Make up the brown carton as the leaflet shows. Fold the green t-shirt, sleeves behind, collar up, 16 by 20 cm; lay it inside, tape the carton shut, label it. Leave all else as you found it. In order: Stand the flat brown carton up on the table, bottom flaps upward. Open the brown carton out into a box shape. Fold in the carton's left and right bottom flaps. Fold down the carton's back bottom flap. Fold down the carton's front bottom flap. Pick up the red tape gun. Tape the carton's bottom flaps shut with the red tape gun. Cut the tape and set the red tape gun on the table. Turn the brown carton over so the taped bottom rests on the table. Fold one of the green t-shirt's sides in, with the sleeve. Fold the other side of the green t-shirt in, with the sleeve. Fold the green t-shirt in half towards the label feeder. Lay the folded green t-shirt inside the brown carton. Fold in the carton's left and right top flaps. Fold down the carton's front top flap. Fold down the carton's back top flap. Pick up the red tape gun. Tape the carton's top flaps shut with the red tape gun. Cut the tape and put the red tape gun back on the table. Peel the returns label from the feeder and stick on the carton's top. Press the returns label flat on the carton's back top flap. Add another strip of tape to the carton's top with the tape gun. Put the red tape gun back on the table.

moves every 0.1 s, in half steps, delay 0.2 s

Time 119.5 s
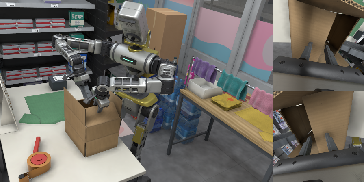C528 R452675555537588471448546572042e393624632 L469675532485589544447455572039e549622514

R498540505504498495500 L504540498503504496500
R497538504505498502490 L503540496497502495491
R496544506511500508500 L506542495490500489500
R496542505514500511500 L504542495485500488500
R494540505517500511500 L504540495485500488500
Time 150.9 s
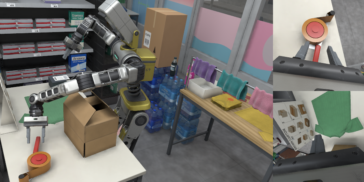C528 R399650632453585476576553539000e428606718 L398713496515577438403500477056e452634527

Le489480519
hold
L500500500
hold
hold
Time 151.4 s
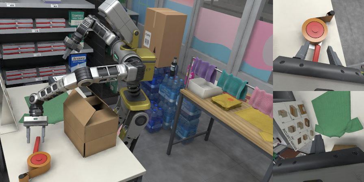C528 R399650632453585476576553539000e428607718 L398713497515577438403500477056e450631531

hold
L494538501498500501494e499544507
L490574503498500501492e500584518
L495574503e503582519
L498550501e507556514
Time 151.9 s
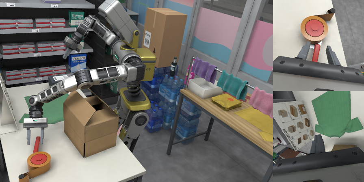C528 R399650632453585476575553539000e428606718 L397721497515576437403500477048e450640533

L500540500e506548515
L500538500e506544520
L500524500
L499508498500502500497
hold
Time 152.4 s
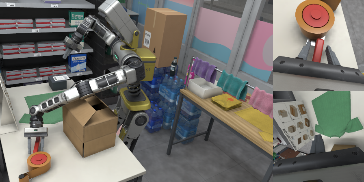C528 R399650632453585476575553539000e428607718 L397732497515576437403500477048e451653537

L502500499500500500460
L502500499500498500460
L500500500500500500478
hold
hold
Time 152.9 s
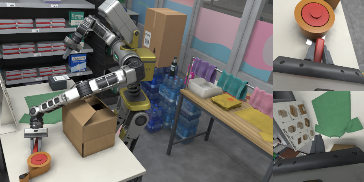C528 R399650632453585476576553539000e428607718 L397732497514576437403500478022e451653537

hold
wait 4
L500484500
L500470500e505476475
L500460496
L500456500
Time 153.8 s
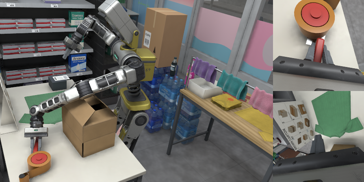C528 R399650632453585476576553539000e428606718 L397729497514577438402500478022e452650534

L504436503
L509416504
L511406503
L511406503
L512406505
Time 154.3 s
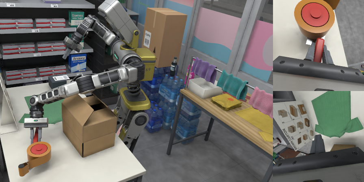C528 R399650632453585476576553539000e428606718 L398711498514577438402499478022e454635524

L513408507497498499500
L513410511497496499500
L512414519499496498500
L514416522499496498500
L515418524497496499500
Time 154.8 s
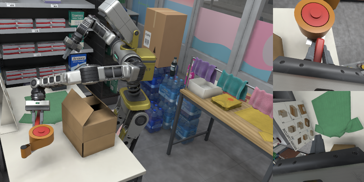C528 R399650632453585476576553539000e428606718 L402687500515577438403499476022e459620519

L515416524497496499500
L513416525499496498500e510448511
L512416523499496498500e507450514
L514416522497496499500e508458512
L514418522497496499500e508460512
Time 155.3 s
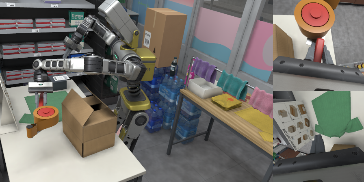C528 R399650632453585476576553539000e428607718 L405664507517577439404499472022e463607519

L512424523497496499500
L507452514
hold
L500498500
hold
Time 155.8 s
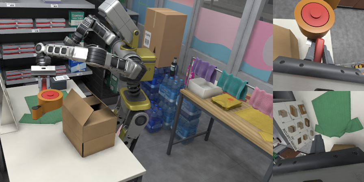C528 R399650632453585476576553539000e428606718 L408649511519577439405499469022e465600521

L501498502496500497500 B499500501
B491500509
B477499525
L508494498 B462499541
R508496498 B451498551
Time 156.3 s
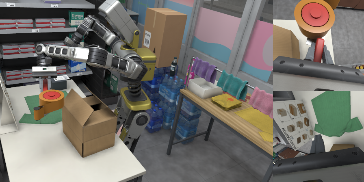C528 R402651630454585474574552541000e429606716 L415650509522576439406500466022e472600521

L506494499 B447498554
L501496502497498499500 B451498551
B461498542
B475499527
R496502502 L494500501 B491499511
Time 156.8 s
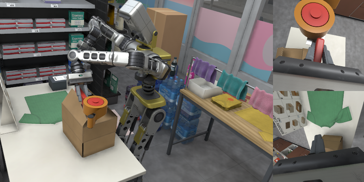C528 R428650619459585466565553555000e437606709 L464649503533577445414499448022e517600526

R495502503 L492500502498502496500
hold
hold
hold
hold
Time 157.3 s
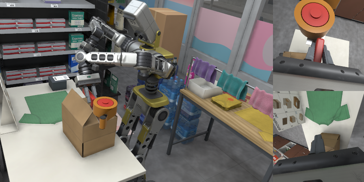C528 R429650619460585465564553556000e437606709 L467650503534576445415500448022e520600527

hold
hold
R502500499500500500510 L500496500498498501500
R503498487501502497508 L503488496502492508500
R505498475504502495514 L503478492505484518500
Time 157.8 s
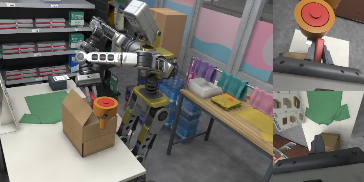C528 R430650619460585465564553556000e437606709 L467650503533577445415499447022e520600527

R509498469504502495500 L503474489505480522500
R507498470504502495515 L505476488506480524500
R505498470504502494500 L503474489506480524500
R508498471504502494507 L503474489505480522500
R508498471504502495500 L503474489505480522500
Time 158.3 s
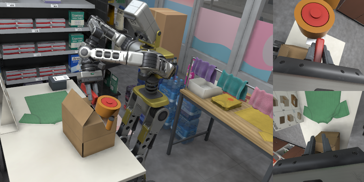C528 R431650611464588470568547556021e435602698 L468644501524586456428486432022e527598524

R507498470504502495506 L503474489505480522500
R507496470504502495500 L503472487505480522500
R507496470504502494507 L503474487506480521500
R507498470502502495500 L502474490507480523500
R505498470503502496507 L502472490506480524500
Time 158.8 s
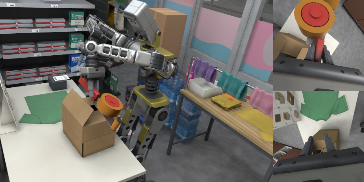C528 R433649603468591474571541557041e434600687 L469637497511593465447476419022e534597521

R508498471504502495500 L503472489505480522500
R508498471504502495507e505488461 L503472487506482521500
R505498470504504494500e506488463 L503474487506480521500
R507498470504502494505 L502474490506480524500
R510502468504500494500 L506478499506480524500
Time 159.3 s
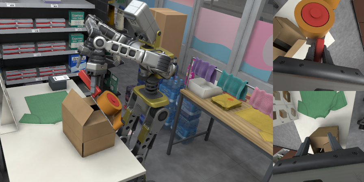C528 R435649594471593478575536556055e434597676 L469631494495596472470472409022e541597519

R513508464504500494505 L511484508507478523500
R514510461505500493500 L513488511508478525500
R512510462506500495504 L513488511507478526500
R512510462504500495500 L512488510507478526500
R514510461504500494505 L512488510508480525500
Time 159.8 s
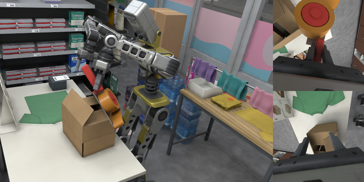C528 R438651584477596483577528558069e435598664 L471627495475594475498474403022e552600515

R514510461505500493500 L513486511508480525500
R512512462505500493505 L514486511508478525500
R514510461504500494500 L514486509508478525500
R514510461504500494505 L514486509507478526500
R515510463505500493500 L512486510507478526500
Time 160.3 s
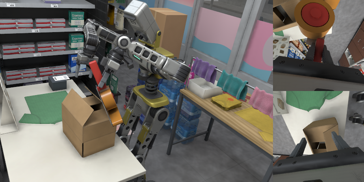C528 R442654573484598488578520559079e438600651 L475624498457587475523484404022e564605513

R513510464505500493505 L512486510509478527500e543516500
R512510462504500494500 L514486509509478527500
R512510462504500494504 L514486509508478525500
R514510461504500494500 L514486509508480525500
R514510461504500494505 L515486508509480527500
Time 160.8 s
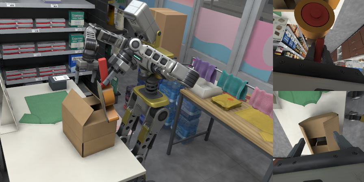C528 R446656563490599493579512560093e443604639 L478620500442576470546500411022e575610513

R514510461505500493500 L515484508509478527500
R513510464505500493500 L513486507508480525500
R507506478 L507490505506488515500
L504496503503496505500
hold
